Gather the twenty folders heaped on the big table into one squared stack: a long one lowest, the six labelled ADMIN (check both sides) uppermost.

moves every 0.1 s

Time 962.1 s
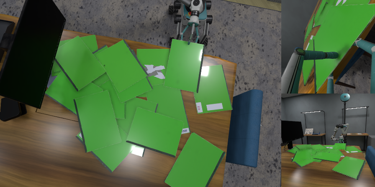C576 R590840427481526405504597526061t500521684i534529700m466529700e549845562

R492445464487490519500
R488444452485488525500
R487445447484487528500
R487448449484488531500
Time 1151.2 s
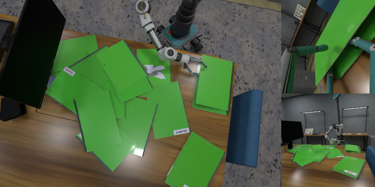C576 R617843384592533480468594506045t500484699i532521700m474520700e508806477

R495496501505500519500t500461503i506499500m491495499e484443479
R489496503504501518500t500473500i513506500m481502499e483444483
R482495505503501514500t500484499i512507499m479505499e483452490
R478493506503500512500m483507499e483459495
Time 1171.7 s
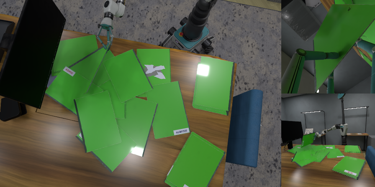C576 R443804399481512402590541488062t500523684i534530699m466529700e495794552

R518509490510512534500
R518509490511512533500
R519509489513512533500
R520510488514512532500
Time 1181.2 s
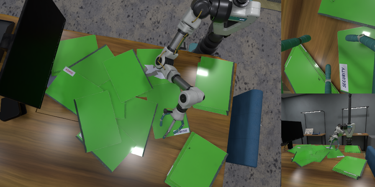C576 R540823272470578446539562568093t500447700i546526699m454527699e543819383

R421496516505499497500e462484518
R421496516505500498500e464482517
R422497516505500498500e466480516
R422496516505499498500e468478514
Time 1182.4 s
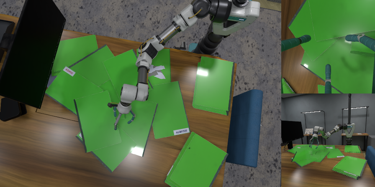C576 R471821285478588458541547578093t500447700i546526699m454527699e516799394

hold
hold
hold
hold
B499499501
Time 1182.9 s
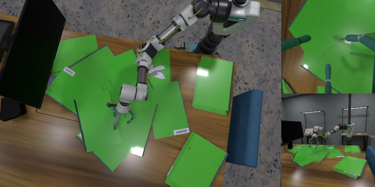C576 R470821286478588458541547578093t500447700i546526699m454527699e516798394

B497497503
B493494505
B489490508
B484486512
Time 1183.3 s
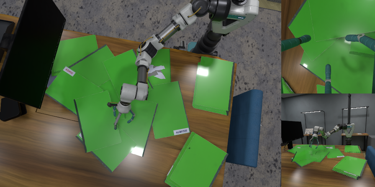C576 R471821286479588458540547579093t500447700i546526699m454527699e514798395

B480483516
B476480519
B473477521
B470474524
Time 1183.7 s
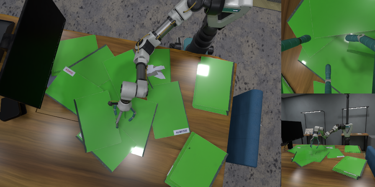C576 R473821289481588457535547581093t500447700i546526699m454527699e510798400

B466471527
B463469529
B460466531
B458463533
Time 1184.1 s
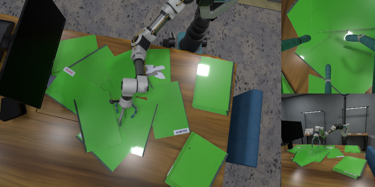C576 R477821293485588455527547584093t500447700i546526699m454527699e504798406

B455460536
B453458538
B451457539
B449456540
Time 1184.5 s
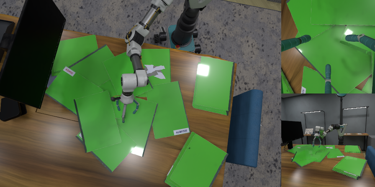C576 R480821298491588454517547586093t500447700i546526699m454527699e494798414

B448454542
B447453543
B446452543
B445452543
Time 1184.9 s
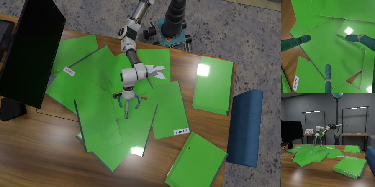C576 R484821304497588453506547588093t500447700i546526699m454527699e483798421

B445451544
B446451544
B446452543
B447453542
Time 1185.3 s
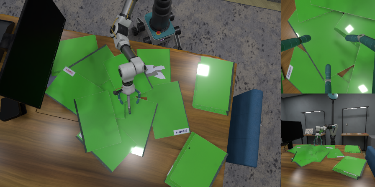C576 R486821311503588453494547588093t500447700i546526699m454527699e470798427

B448454542
B449455541
B450456539
B452458538
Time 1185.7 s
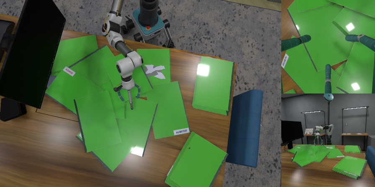C576 R488821318509588454483547586093t500447700i546526699m454527699e457798430

B455460536
B457463534
B459465532
B462468530
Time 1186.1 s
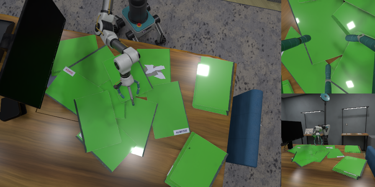C576 R489821324514588455474547584093t500447700i546526699m454527699e446798432

B466470528
B469473525
B472476522
B476479519
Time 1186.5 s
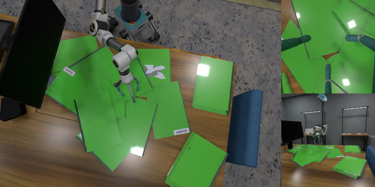C576 R489821328517588456468547582093t500447700i546526699m454527699e438798433

B480483516
B483487513
B487490509
B492493506
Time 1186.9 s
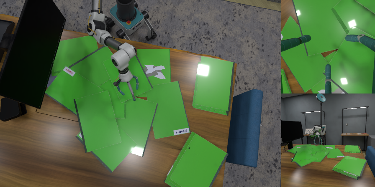C576 R489821330519588457465547581093t500447700i546526699m454527699e433798433

B496496503
hold
hold
R500502501t500499500
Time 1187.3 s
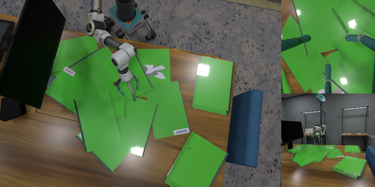C576 R489821330519588457465547581093t500447700i546526699m454527699e432798433

R503512495t500494500i505503500m495503500
R506526489t500488500i510506500m490506500
R510539482t500485500i514508500m487508500
R512547478
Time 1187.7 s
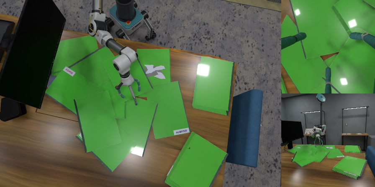C576 R491830326519588457465547581120t500433700i557533700m443533700e435799433

R510546480500499501500i505503500
R507540486499499501500
R504531493499498501500m499500500
R502523498499498501500
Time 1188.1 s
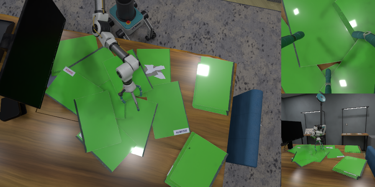C576 R493843321519588457463547580126t500431700i560535700m440535700e440799433

R501514501499498501500
hold
hold
hold
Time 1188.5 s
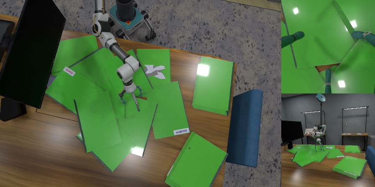C576 R494846321519588457461547580126t500431700i560535700m440535700e440800434

hold
R497500506
R493500511500501499500
R487500515500504499500
R482500517500506499500
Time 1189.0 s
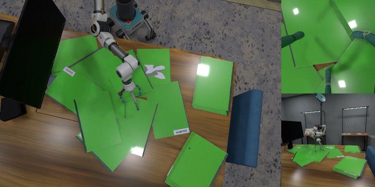C576 R492846323518588457463547580125t500431700i560534700m440534700e437803435

R476501520500509500500e479515510
R472501523500511501500i500502500
R470501527500513502500
R470500529499514502500
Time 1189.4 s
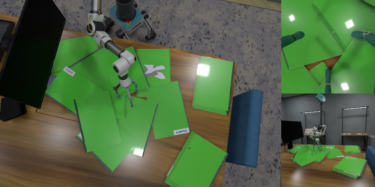C576 R483846330512588455472547584125t500431700i560534700m440534700e428808439

R474500532499512501500i501502500
R478500535500510501500i501502500
R483499539
R488500541
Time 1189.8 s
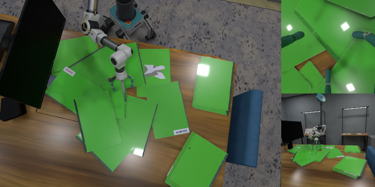C576 R474846341506588453482547586126t500431700i560535700m440534700e418813445

R492499543500501502500i500500499e478512517
R493499543i500499500e481512517
R494498543
R493498543
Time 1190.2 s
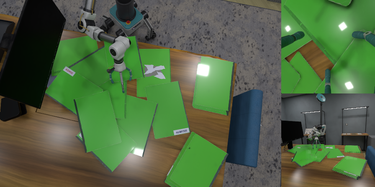C576 R471846355504588452482547586126t500431700i560535699m440534700e410818451

R492498543m500502500
R492498542501500499500m500501500
R494498536e485507516
R496495528e491506511
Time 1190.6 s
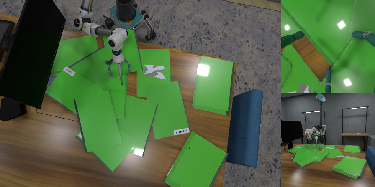C576 R469845368505588453483547586126t500431700i560535700m440535700e403821458

R498486519500503499500e500503503
R503477515498506497500
R518478524491506496500
R535486537482503495500e503518519
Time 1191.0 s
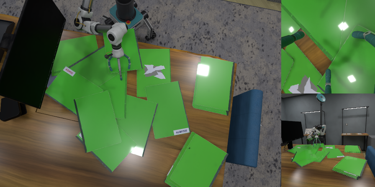C576 R470839374505586450488550586126t500431700i560535700m440535700e403823459

R550497549475499495500e502526530
R556504554471497495500e503530536
R558507554470496495500e506529537
R556507552471496495500e508527535
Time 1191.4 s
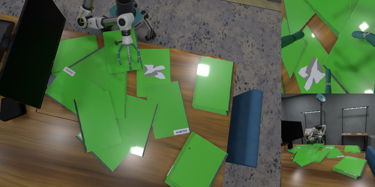C576 R487838389510567426490574566126t500431700i560535700m440535700e405832470

R547505544475496496500e509521529
R536504534481497497500
R521503520488498498500
R510501510
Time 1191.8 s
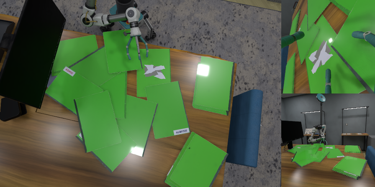C576 R501838401515547413492588546126t500431700i560535700m440535700e408839479

hold
hold
hold
B499500500
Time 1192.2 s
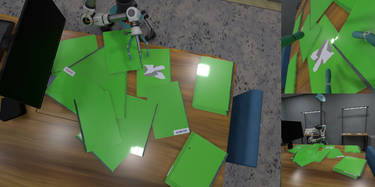C576 R502838401516545412492589544126t500431700i560535700m440535700e408839479

B494501500
B485503500
B474505500
B463507500
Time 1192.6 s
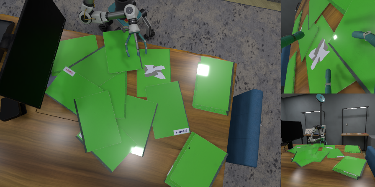C576 R497838408516545412492589545126t500431700i560535700m440535700e405839485

B454509499
B447510499
B441511499
B437512499
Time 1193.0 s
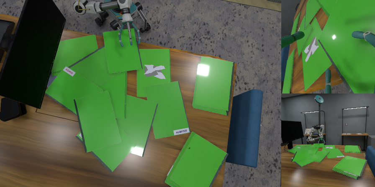C576 R484838429515545412492589545126t500431700i560535700m440535700e393839505

B436512499
B437512500
B439512500
B443511499
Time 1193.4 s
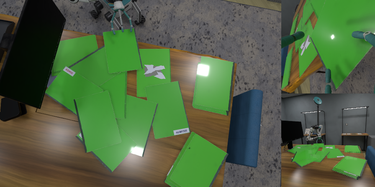C576 R469838454515545412492589544126t500431700i560535700m440535700e378839529

B449510499
B457508499
B466506499
B476504500
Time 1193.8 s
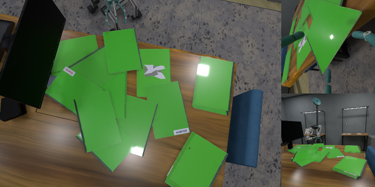C576 R460838469515545412492589544126t500431700i560535700m440535700e367839546

B487503500
hold
hold
hold
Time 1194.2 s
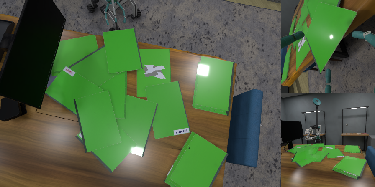C576 R459838470515545412492589545126t500431700i560535700m440535700e365839549

hold
hold
hold
R502512500496500499500t500505500i496498500m504497500
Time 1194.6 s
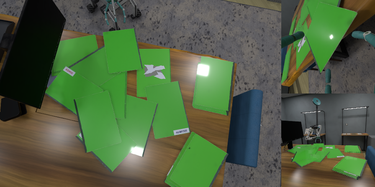C576 R459838470515545412492589544126t500431700i560535700m440535700e366839549

R504524498492500499500t500510500i491495500m509495500
R506535497489499498500t500512500i490494500m510494500
R507538495488499498500t500512500i490494500m510494500
R507532491490499498500t500512500i490494500m510494500
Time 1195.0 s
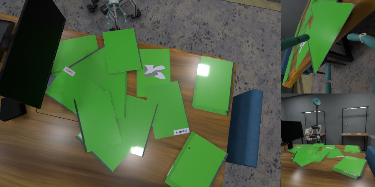C576 R461848468516534407494594533098t500445700i549528700m452528700e363839553

R507522485493499499500t500512500i490494500m510494500
R506511481496499499500t500512500i490494500m510494500
R505505478t500504500i496498500m504498500
R504501478t500509499i488493499m512493499
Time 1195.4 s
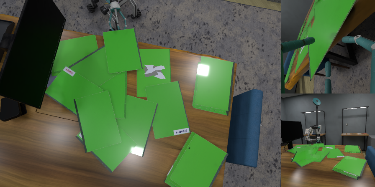C576 R463852462517529406495596529075t500457700i539522700m462522700e364839552

R504500478t500502500i498499500m502499500
R504497482i498499500m502499500
R503494486t500500501i501501500m499500500
R501491492t500501500
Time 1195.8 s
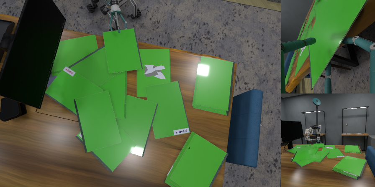C576 R464851455517529406495596529067t500461700i535520699m465520699e366838549

R501490496
R500492499m501500500
hold
hold
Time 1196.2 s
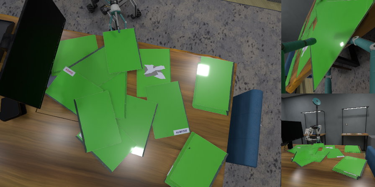C576 R464848455517529406495596529066t500461700i534520699m466520699e366838547

hold
hold
Rt500511501
Rt500520497
Rt500522495
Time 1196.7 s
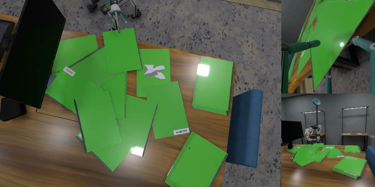C576 R464848454517529406495596529055t500477698i534520699m466520699e366838547

Rt500521494
Rt500519494
Rt500517495
Rt500516495
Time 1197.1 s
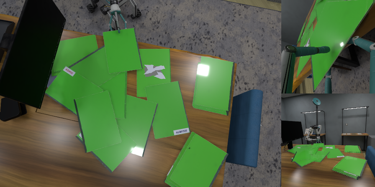C576 R464848455517529406495596529040t500501691i534520699m466520699e366838547

Rt500514496
Rt500513495
Rt500513495
Rt500514494
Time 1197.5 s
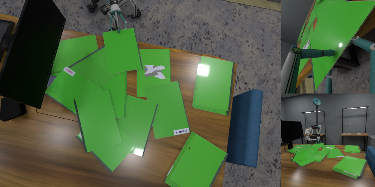C576 R464848454517529406495596529050t500513687i534522699m466523699e366838547

Rt500514493
Rt500515491
Rt500516489m500494500
R500496502t500517488
R500488501t500517488
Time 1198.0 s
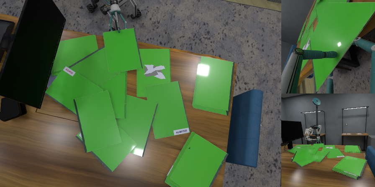C576 R464848455517529406495596529058t500519684i534525699m466528699e366838547

R500476501498501499500
R500464500496502498500
R500457496495507494500
R500454489494514487500
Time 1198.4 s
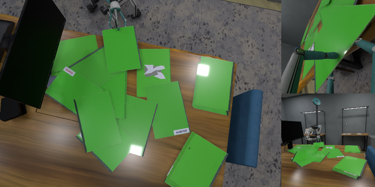C576 R464838454515526405497597526062t500522683i535529699m466529699e368838546

R500457483494521481500t500511496
R500460479494525477500t500510497
R500463479494525475500t500510497
R500466480493524474500t500513493
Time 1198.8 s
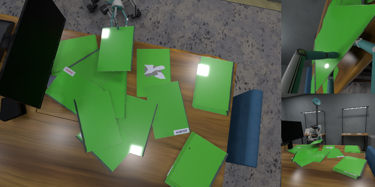C576 R462823447496519402527595517062t500522686i535530699m466529700e386842545

R499470481492523473500t500516489
R499473483491521472500t500517487
R500475484489520471500
R500477485488518470500
